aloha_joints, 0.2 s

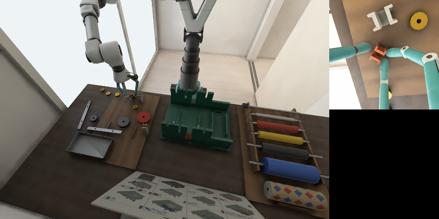R joints 103 51 -122 82 -77 68 -115, 572 -292 22, -5 4 -100, 78 -62 -6, 24, tips 0 -34 200, 10 5 200, -10 6 200. Torso joints 311. Base. Camera 1109 58 644, -61 -17 -77, -22 97 -4
[1.805, 0.883, -2.126, 1.430, -1.341, 1.191, -2.013, 0.14, 0.000, -0.034, 0.200, 0.010, 0.005, 0.200, -0.010, 0.006, 0.200, 0.311, 0.000, 0.000, 0.000]

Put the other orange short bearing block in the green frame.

[1.805, 0.883, -2.126, 1.430, -1.342, 1.191, -2.012, 0.10, 0.000, -0.024, 0.201, 0.010, 0.005, 0.200, -0.009, 0.005, 0.200, 0.311, 0.000, 0.000, 0.000]
